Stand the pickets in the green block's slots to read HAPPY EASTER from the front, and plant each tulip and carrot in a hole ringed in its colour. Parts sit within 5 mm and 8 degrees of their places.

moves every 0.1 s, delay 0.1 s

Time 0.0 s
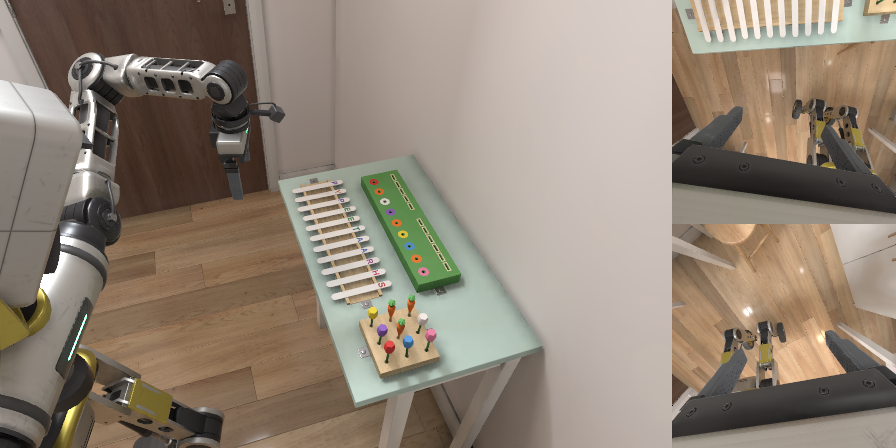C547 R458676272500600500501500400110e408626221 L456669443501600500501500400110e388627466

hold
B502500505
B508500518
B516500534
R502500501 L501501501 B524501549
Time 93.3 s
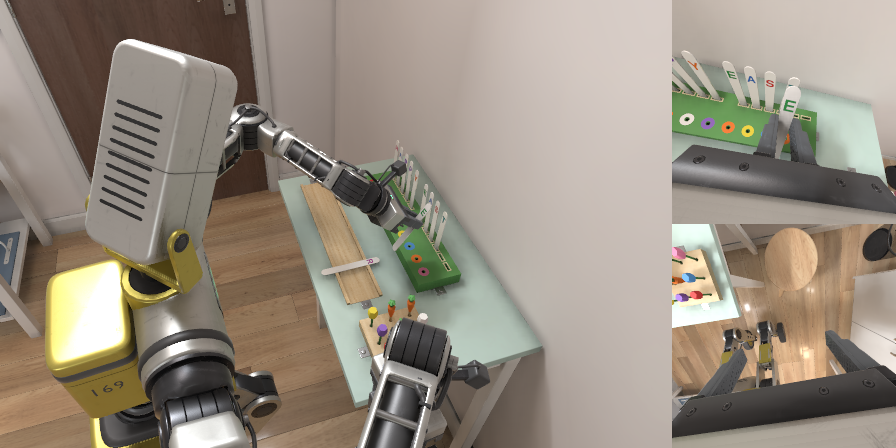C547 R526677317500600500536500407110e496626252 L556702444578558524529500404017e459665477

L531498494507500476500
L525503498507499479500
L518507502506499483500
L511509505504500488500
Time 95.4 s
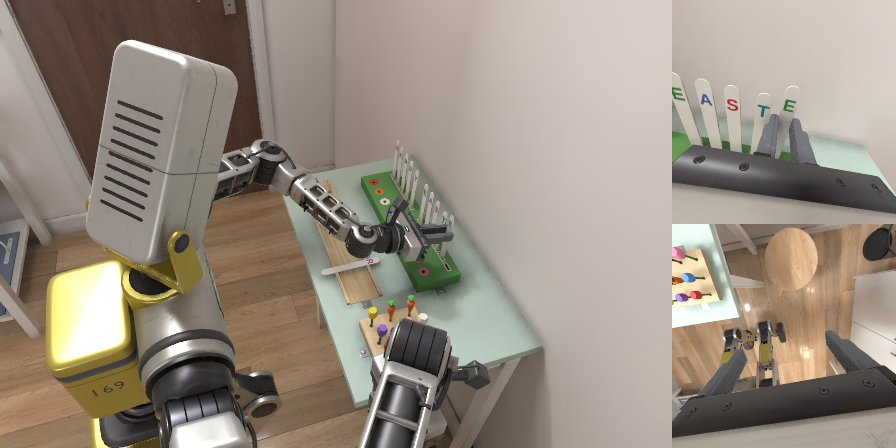C547 R526677317500600500536500407110e496626252 L570709443594519529529500404017e464681470

L500506500
L500506500
L500505500
L500504500
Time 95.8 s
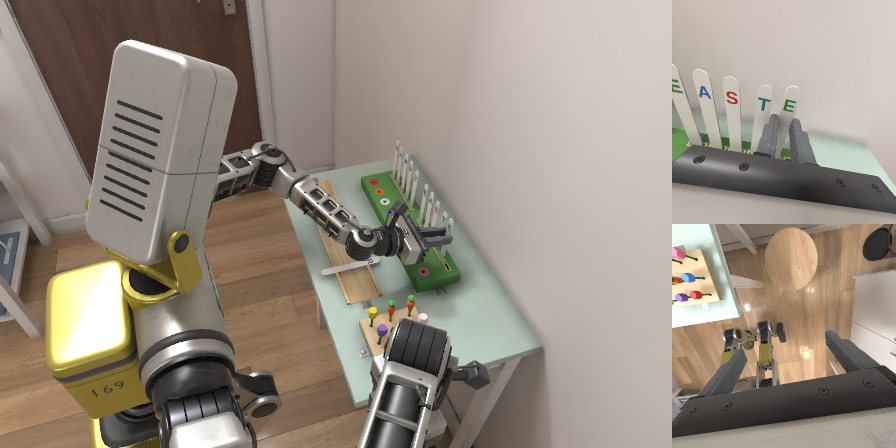C547 R526677317500600500536500407110e496626252 L570712443594519528529499404017e463682470

L500503500
hold
hold
hold
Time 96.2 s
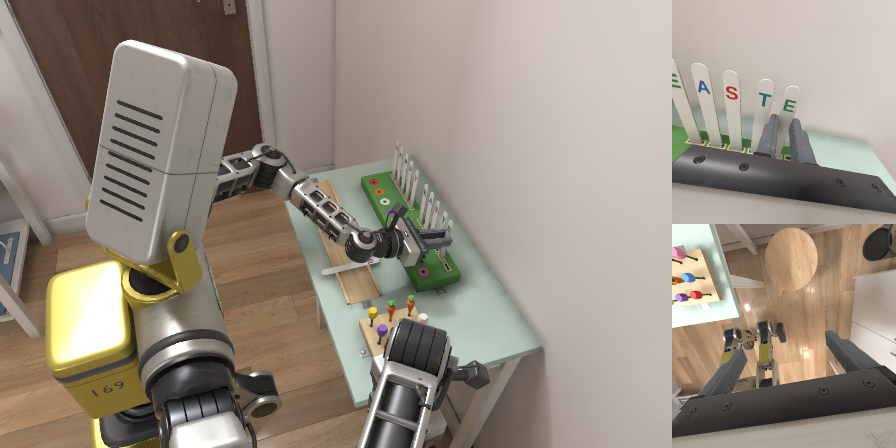C547 R526677317500600500536500407110e496626252 L570713443594519528529499404017e463683470

L500500500500500500510
L500500500500500500506
hold
hold
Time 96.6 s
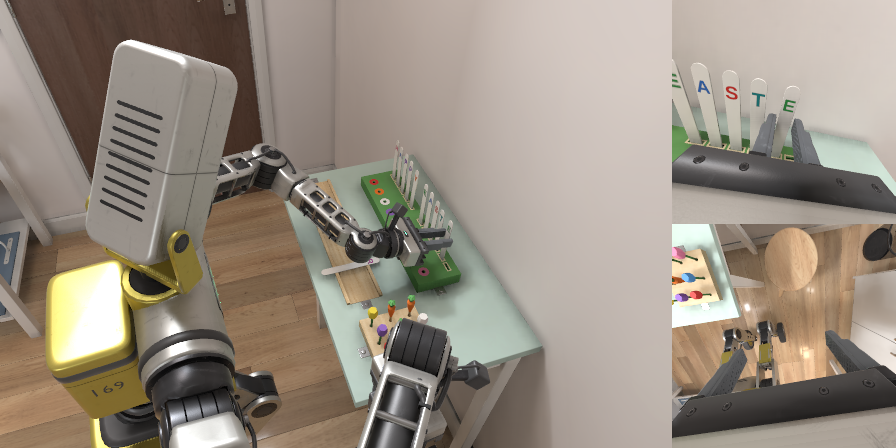C547 R526677317500600500536500407110e496626252 L570713443594519528529500404023e463683470

L493500498499500503500
L482500495498500507500
L474499495496499511500e492486511
L471502496495499517500e492479513
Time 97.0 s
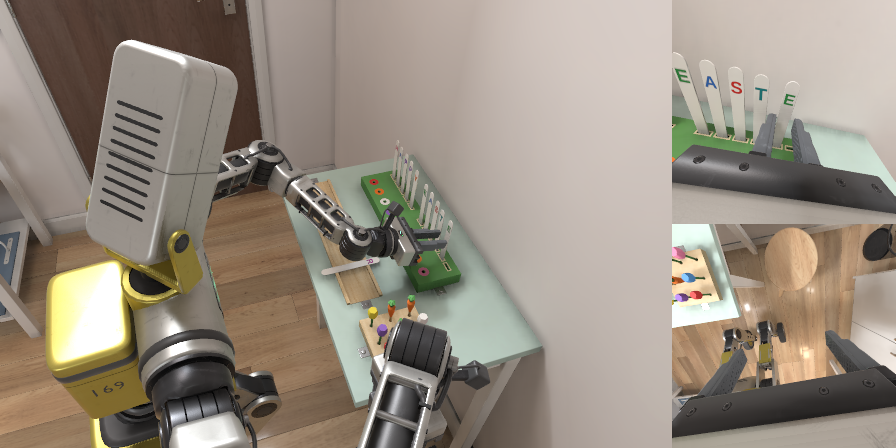C547 R526677317500600500536500407110e496626252 L565713441592526528529499404023e462681471

L471504497494500522500
L472505498493500524500
L474505498492500524500
L475506499492500524500
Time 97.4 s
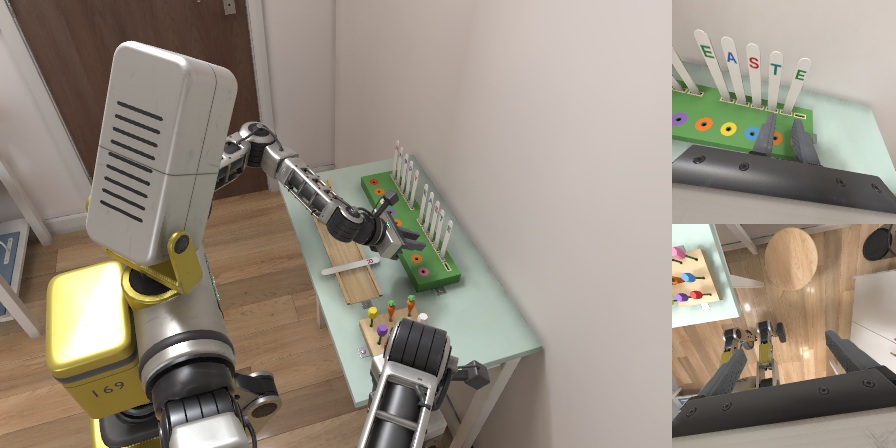C547 R526676317500600500536500407110e496626252 L551714440576561523530500405023e458670477

L475506500493500524500
L474506501493500524500e500482502
L474506501492500524500
L474506501492500524500
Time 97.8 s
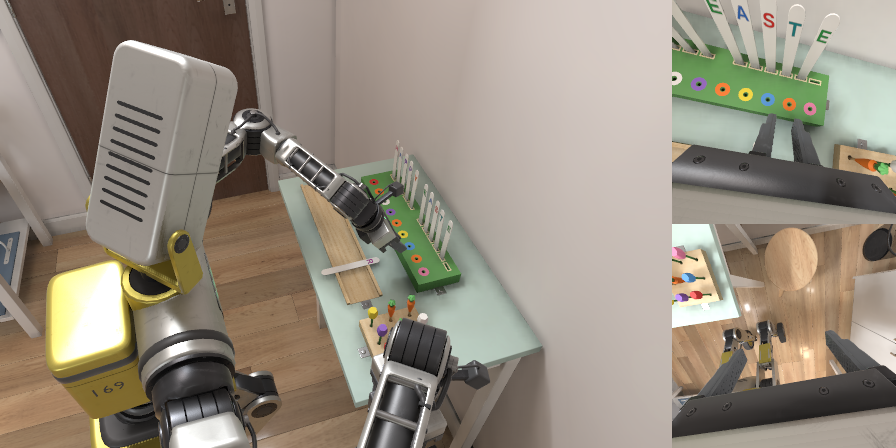C547 R526676317500600500536500407110e496626252 L541717440553583517530500404023e457665478

L474507500492500524500
L474508500493500524500
L475509500493500524500
L476511501493499523500
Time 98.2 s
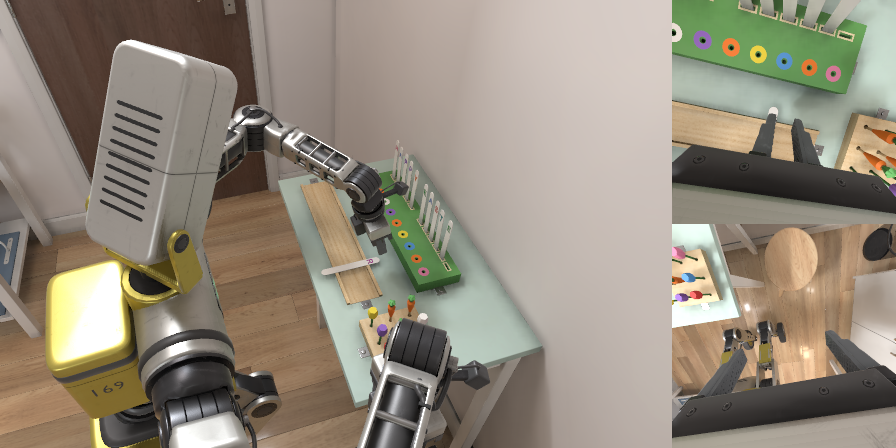C547 R526677317500600500536500407110e496626252 L530720441520598506529500404023e458662478

L478514501493499521500
L482515500494500518500
L487514500496500514500
L491512500498500509500
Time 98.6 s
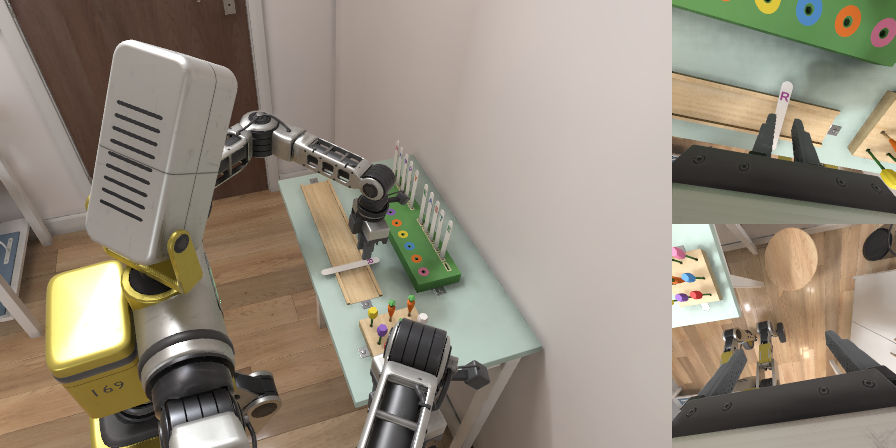C547 R526677317500600500536500407110e496626252 L520727441488599496530500405023e463665475

L495509501499500505500
hold
hold
hold
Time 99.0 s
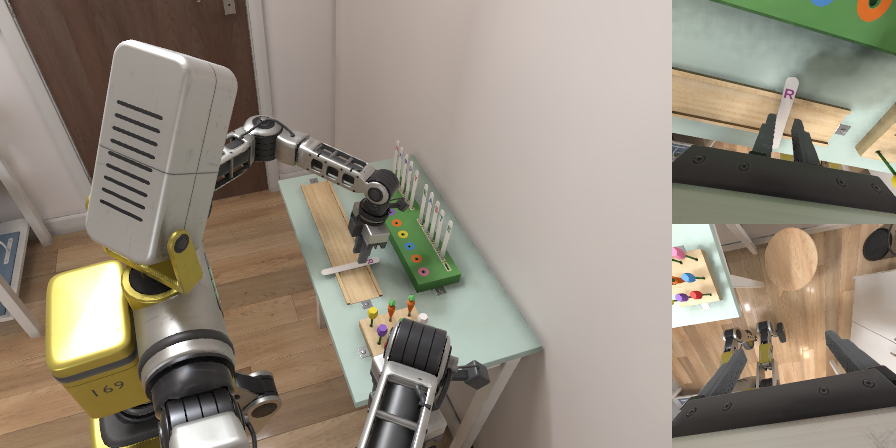C547 R526677317500600500536500407110e496626252 L519729441483598495530500405023e463666474

L500508500500500500505
L500516500e501502499
L500518500e500505499
L500514500e500506499
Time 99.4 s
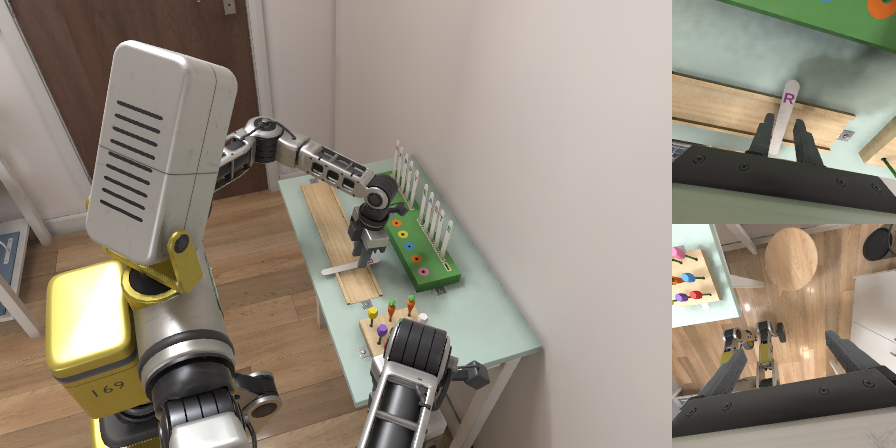C547 R526677317500600500536500407110e496626252 L519733441483598495530500405028e464667474

L500509500
L500505501
hold
hold
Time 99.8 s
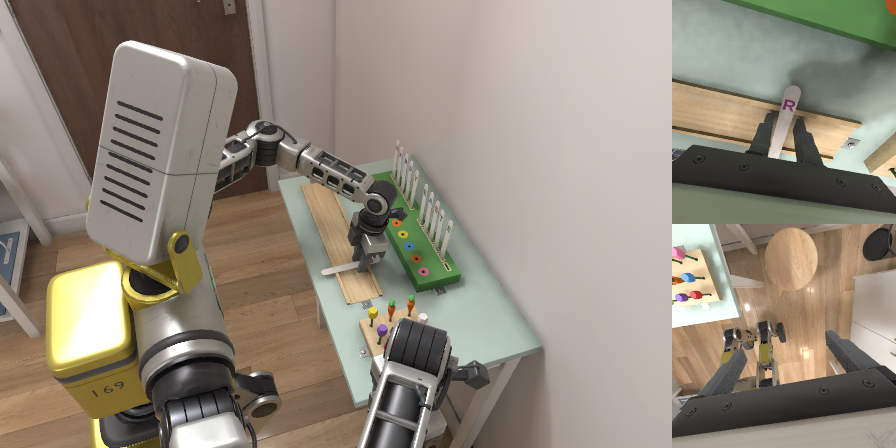C547 R526677317500600500536500407110e496626252 L519737441483598495530500405028e464669474

hold
L500499500500501500472
hold
hold
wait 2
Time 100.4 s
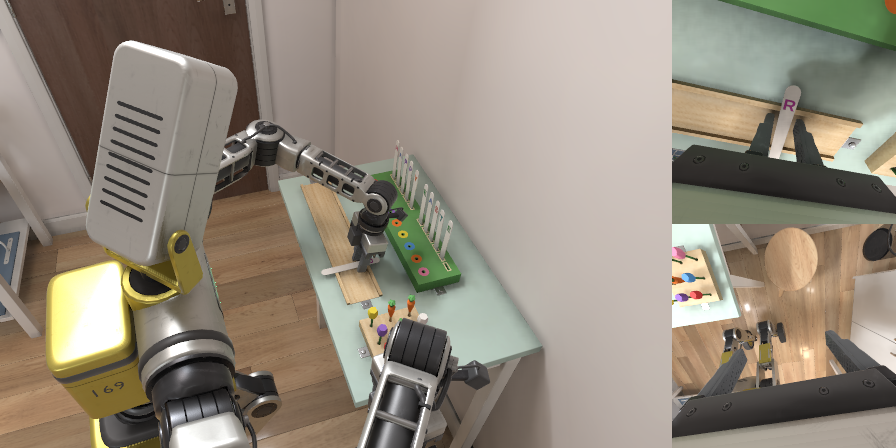C547 R526677317500600500536500407110e496626252 L519737441483598495529500404028e464669474

hold
hold
hold
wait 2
L502491499501500497500
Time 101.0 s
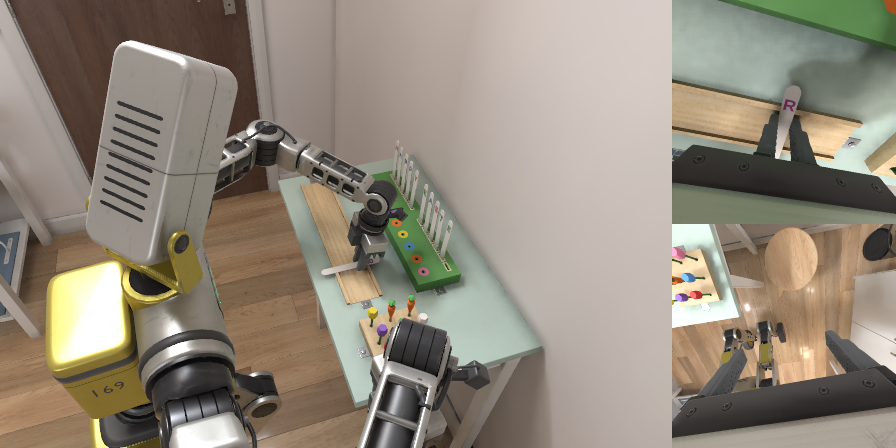C547 R526677317500600500536500407110e496626252 L519737441483598495529500404017e464669474

L505480498502500494500
L512470497503500487500
L519466495505500481500
L524465493507499478500
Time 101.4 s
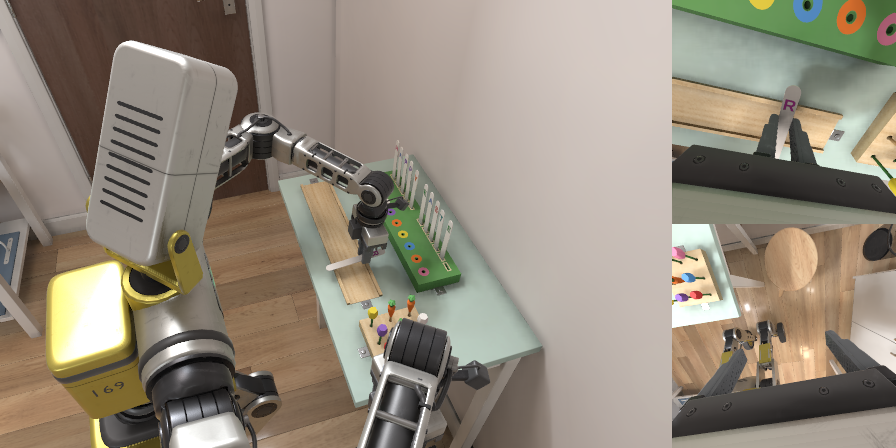C547 R526677317500600500536500407110e496626252 L523727440498600499529500404017e462666475

L527468491508500477500
L531472490508500476500e501488500
L534475490507500475500
L535478490507500475500
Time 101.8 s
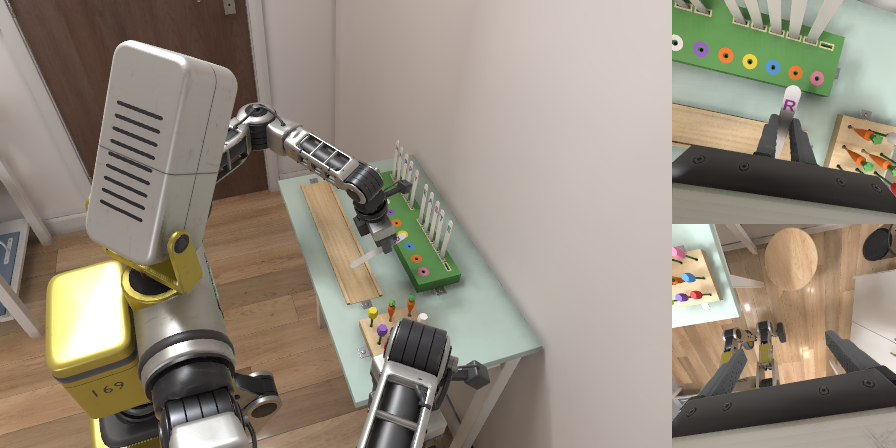C547 R526676317500600500536500407110e496626252 L538712436538592512530500405017e462659476

L536481490508500475500
L537484492508500476500
L536486495508500476500
L534489498507500475500
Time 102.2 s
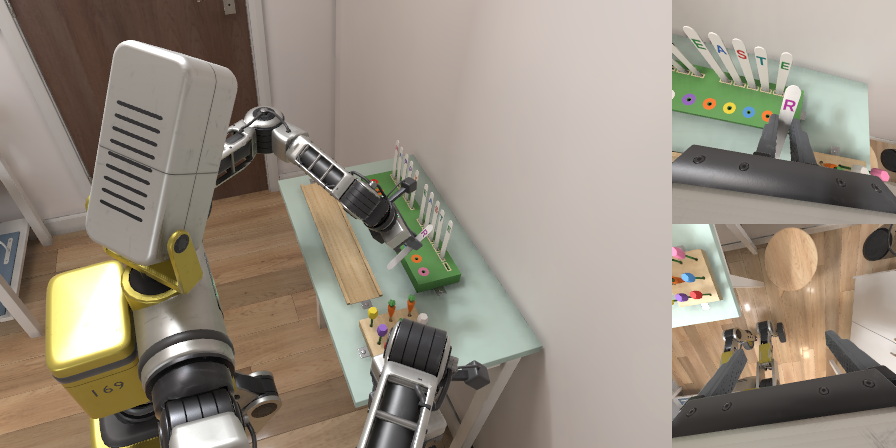C547 R526677317500600500536500407110e496626252 L554704432568570522530500405017e466661473

L533491499507500475500e508512493
L531494502508500475500
L528497504508500476500
L523503505507500479500
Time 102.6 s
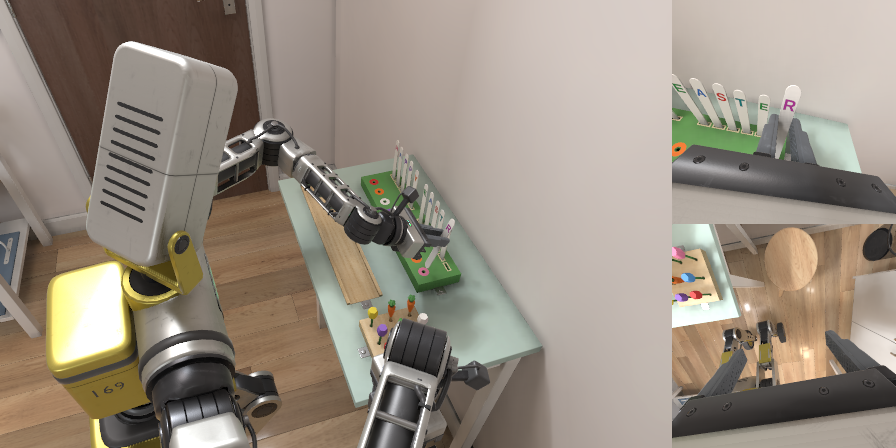C547 R526677317500600500536500407110e496627252 L566701432587542527530500405017e469666470

L517506506506500483500
L510509505504500488500
L505509505502500493500
L502506503501500497500
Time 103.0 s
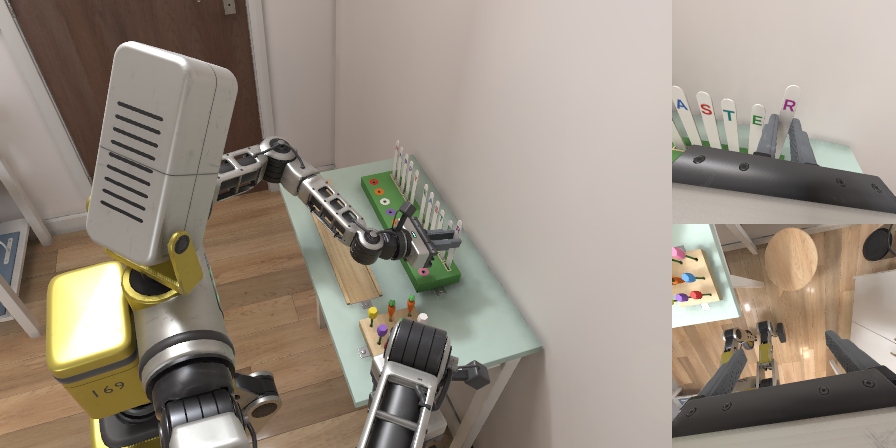C547 R526676317500600500536500407110e496626252 L573705435594518529530500405017e470677467

hold
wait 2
L499500501
L499502502
L500504502500500501500e501496500
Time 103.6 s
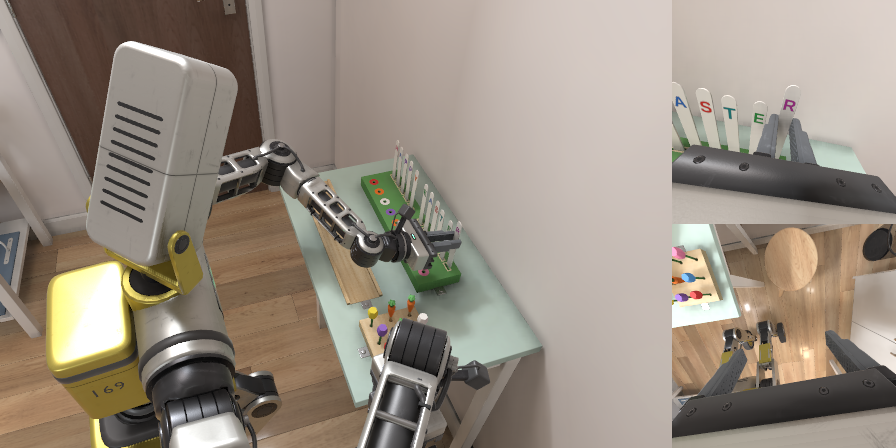C547 R526677317500600500536500407110e496627252 L573705435594518529530500405017e470677467

L500505501e501499499
L500504500e500502499
L500506500e500503499
L500506500
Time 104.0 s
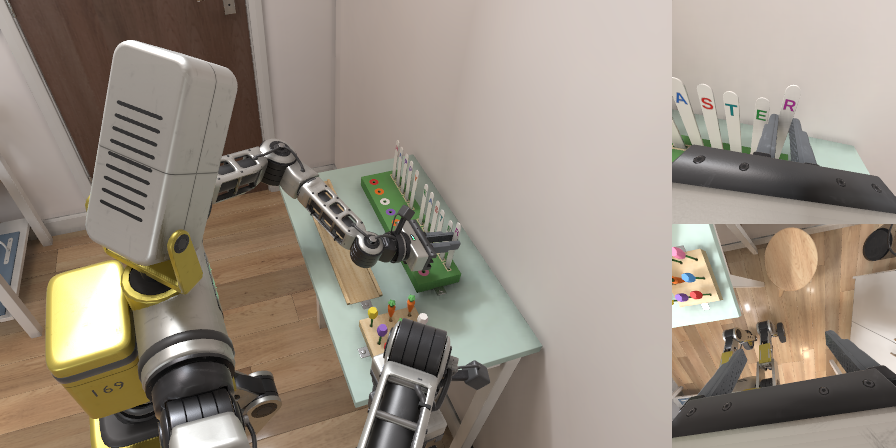C547 R526677317500600500536500407110e496626252 L572707435594518529530500405017e470677466

L500506499
L500505499
L500505500
L500506500
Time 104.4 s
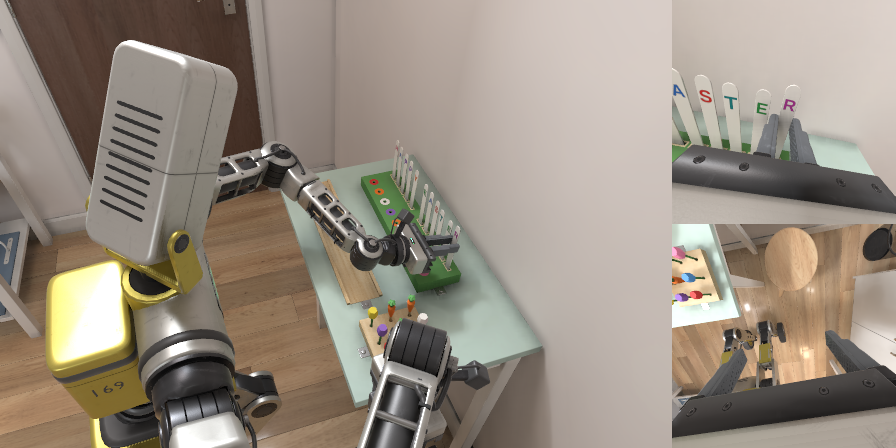C547 R526677317500600500536500407110e496626252 L572710435594518529530500405017e470679466

L500506500
L500505500
L500504500
hold
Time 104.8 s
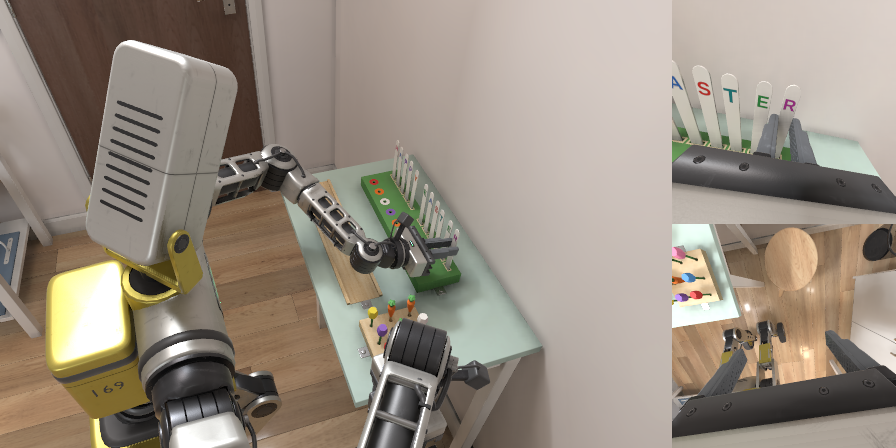C547 R526677317500600500536500407110e496626252 L573712435594518529530500405017e470680465

hold
hold
L500500500500500500510
L500500500500500500506
hold
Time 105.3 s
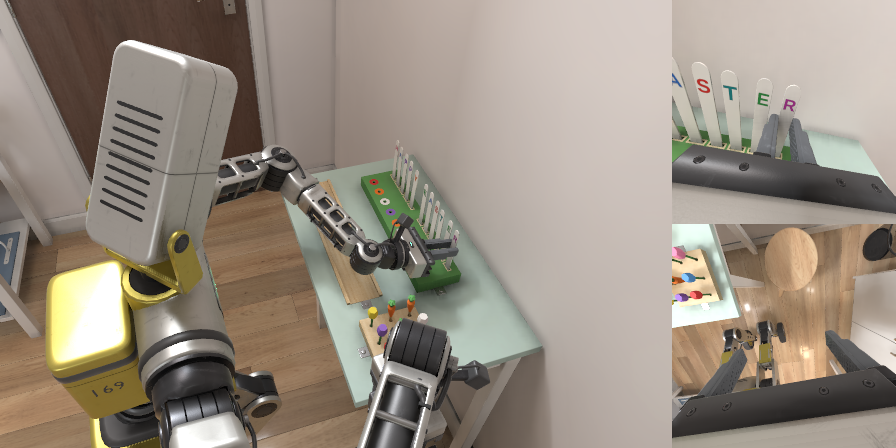C547 R526677317500600500536500407110e496626252 L573713435594518529530500405026e470680465

hold
L495500498500500501500
L484499494499500503500
L472497487497500508500e494491509
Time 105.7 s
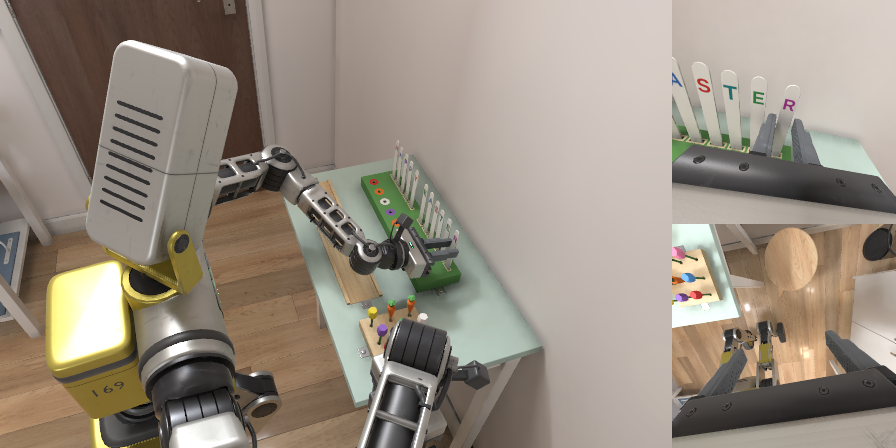C547 R526677317500600500536500407110e496626252 L571713434594520529530500405023e469680466

L463495478495500514500e496485509
L459493470494500519500e501482505
L458491466494500521500e506483500
L458490463494500522500e512483494
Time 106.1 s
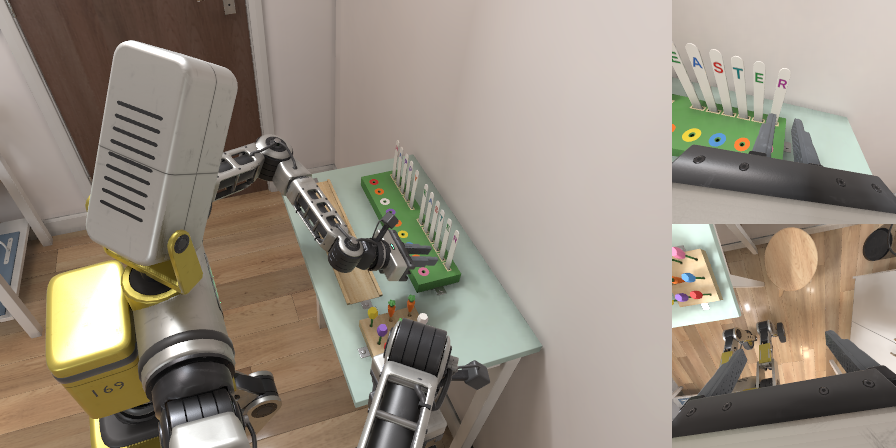C547 R526676317500600500536500407110e496626252 L554710424587542527530499404023e469673469

L457488460493500523500
L457489459493500523500
L458493460493500522500
L462499463494500520500e519496480
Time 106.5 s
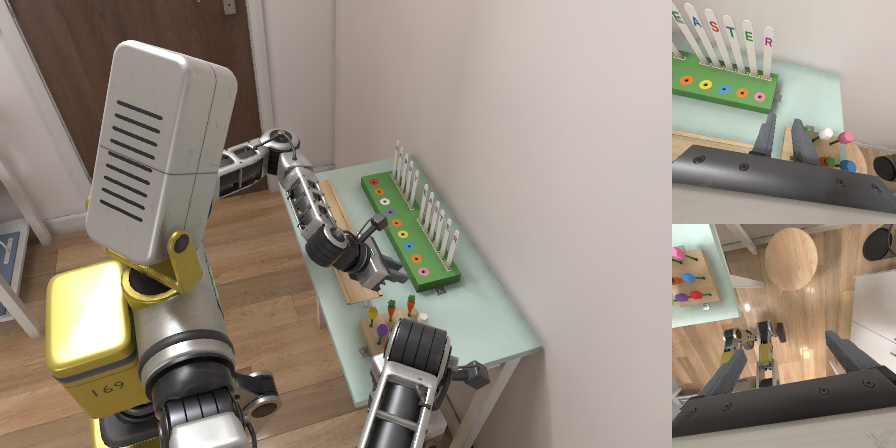C547 R526677317500600500536500407110e496626252 L538706409570568521529500404023e474669465

L468506469495500517500e516499481
L477511478496500513500
L487513487497500508500
L494510494499500504500
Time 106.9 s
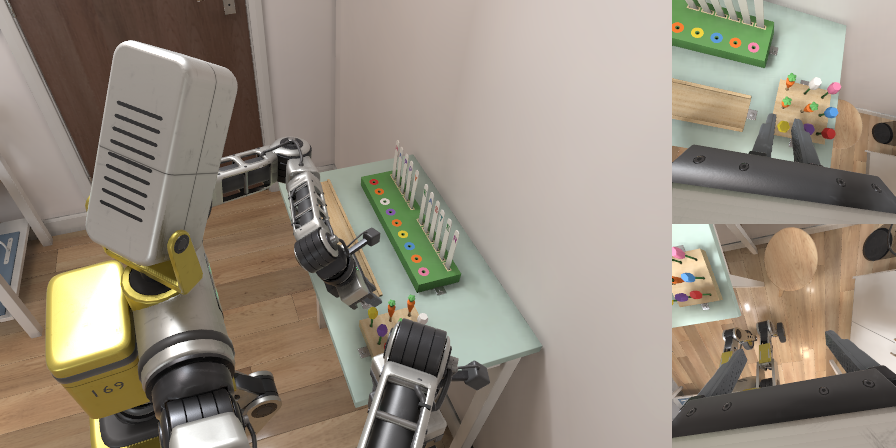C547 R526677317500600500536500407110e496626252 L523709395550585515529500404023e481670457

hold
L499501499
hold
hold
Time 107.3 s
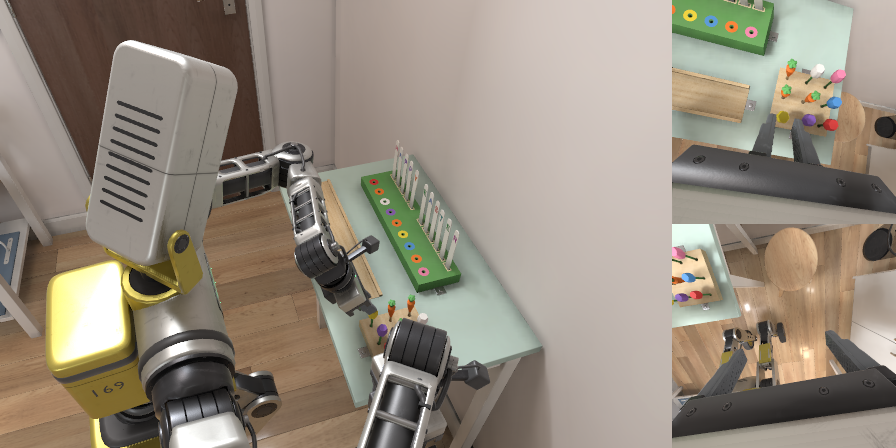C547 R526677317500600500536500407110e496626252 L522711394548587515529500404023e481671456

L503507501500500500504
L506515502
L507521502
L506522502
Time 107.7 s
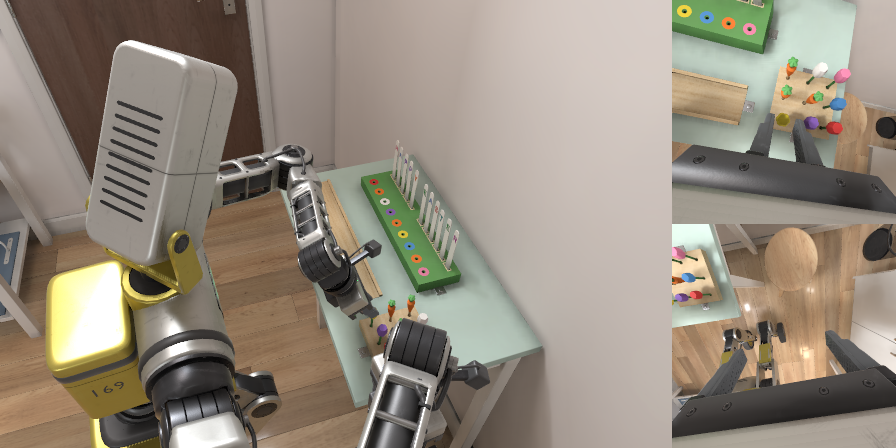C547 R526677317500600500536500407110e496626252 L524715395548587515529500404027e480673457

L503516502
L502508501
L501503500
hold
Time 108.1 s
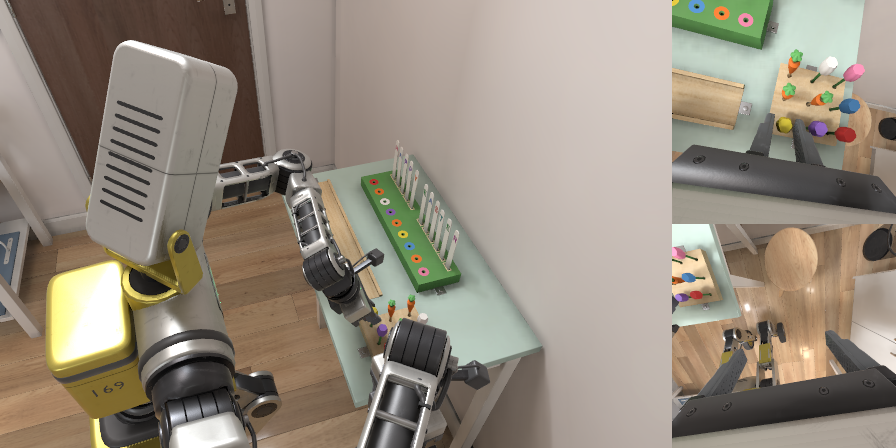C547 R526676317500600500536500407110e496626252 L525721395548587515529500404027e479676457

hold
L500500500500500500473
hold
hold
hold
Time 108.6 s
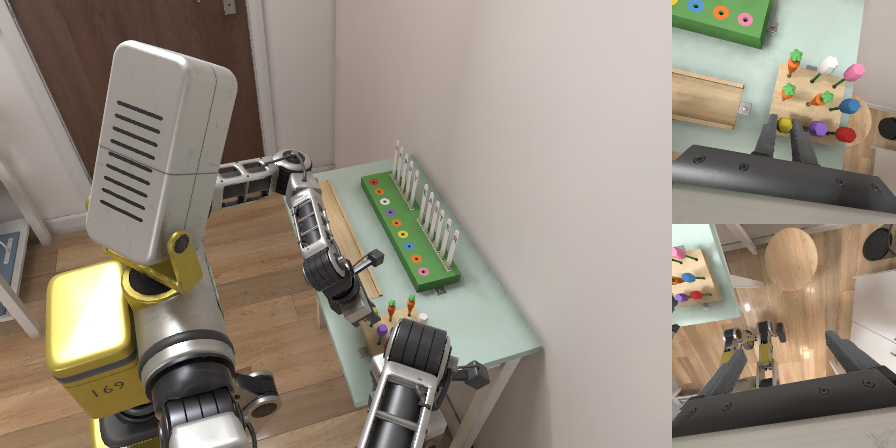C547 R526677317500600500536500407110e496626252 L525721395548587515529500404020e479676457

L500498500
L500491500
L501482503
L505476515
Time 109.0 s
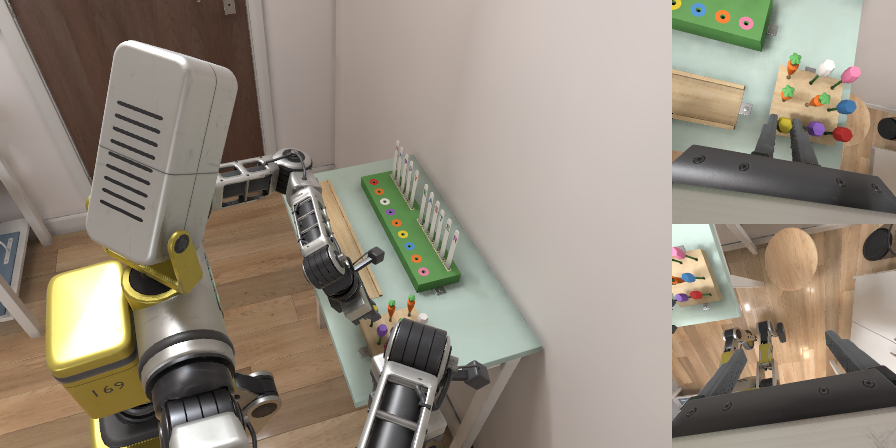C547 R526677317500600500536500407110e496626252 L525718395548587515529500404020e479675457

L511475530499500500500e486482522
L516482543e477485529
L519491552e470491532
L520497556499500499500e469496527
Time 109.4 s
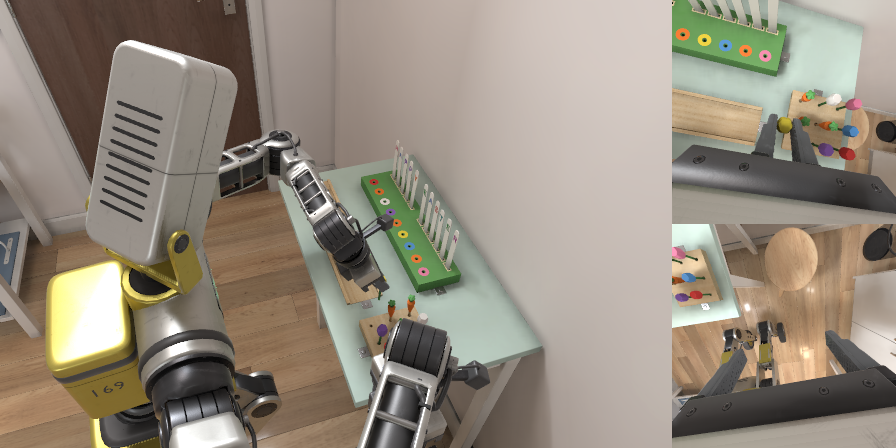C547 R526676317500600500536500407110e496626252 L532709413548587514529499404020e470668469

L520498557e470495524
L520499557
L521500556
L520501554499500500500
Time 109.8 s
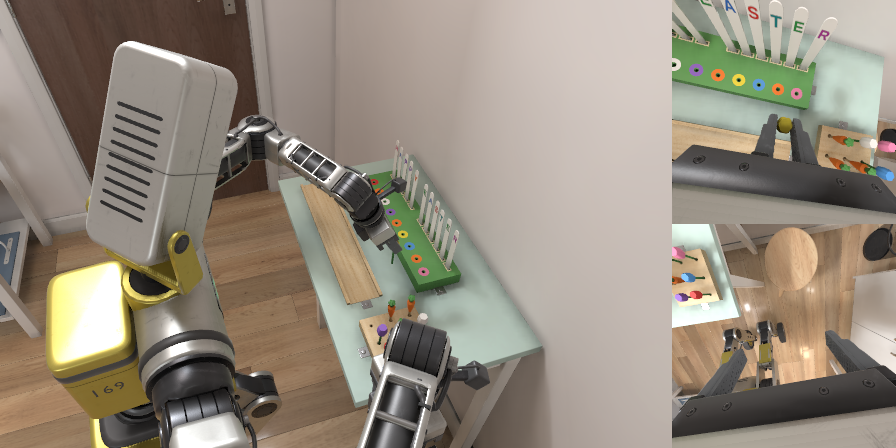C547 R526677317500600500536500407110e496627252 L541709438548587513529498404020e459667477

L519501552
L516502545
L512504535500500499500
L508506522
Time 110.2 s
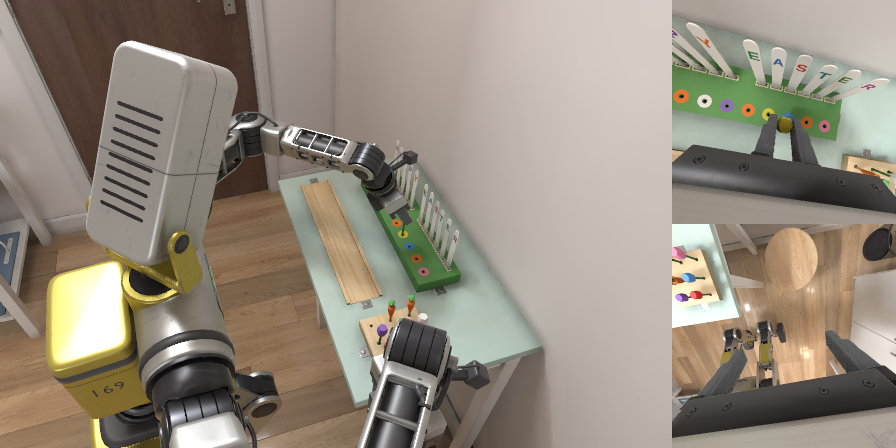C547 R526677317500600500536500407110e496626252 L548710458549587512529497404020e454667479

L504508512
hold
L500502501
hold
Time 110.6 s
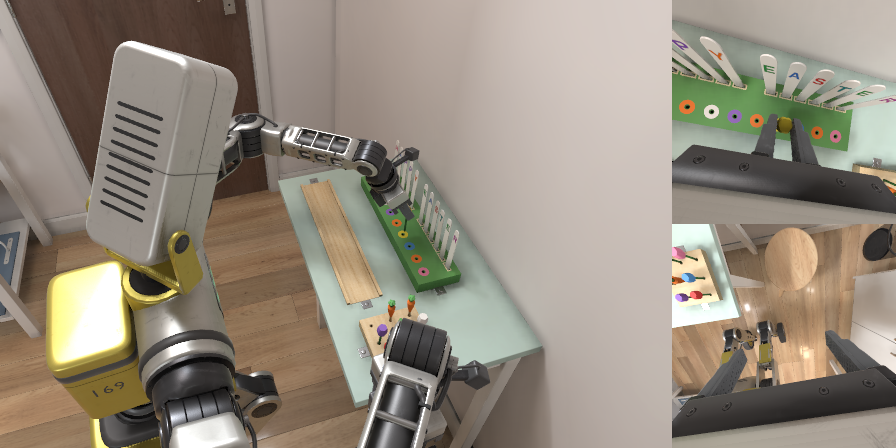C547 R526677317500600500536500407110e496626252 L549712462549586512529497404020e454668479

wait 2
L500502499499500501500
L500504499499500502500
L500505500499500502500
L500505500499500502500
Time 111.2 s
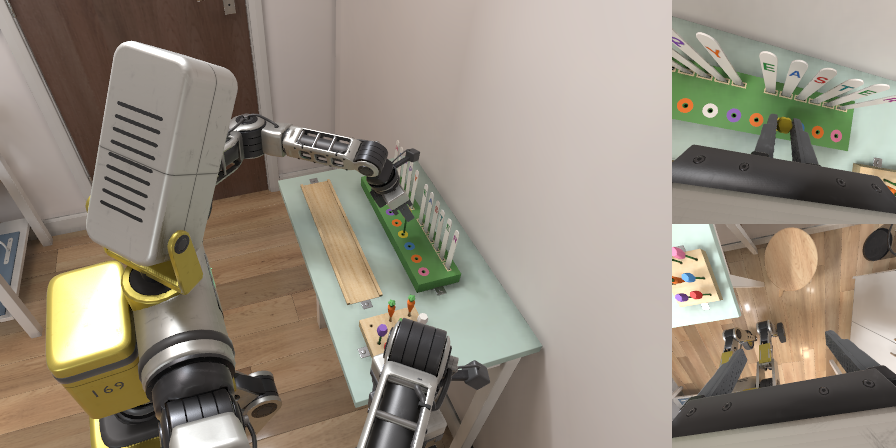C547 R526677317500600500536500407110e496626252 L549713462547588511529496404020e455669479

L500505500
L500506500
L500506500
L500506500
